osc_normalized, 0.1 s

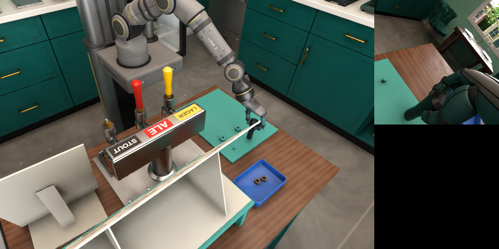R 616 159 91, 0 0 -100, 98 17 0, 21, tips 13 22 104, 20 56 105, 5 55 105. Base. Camera 968 -458 747, -54 46 -71, 63 77 2

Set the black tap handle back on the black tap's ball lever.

[0.001, -0.030, 0.102, 0.000, 0.000, -0.015, 0.85, 0.000, 0.000, 0.000, 0.000, 0.000, 0.000, 0.000, 0.000, 0.000, 0.000, 0.000, 0.000]
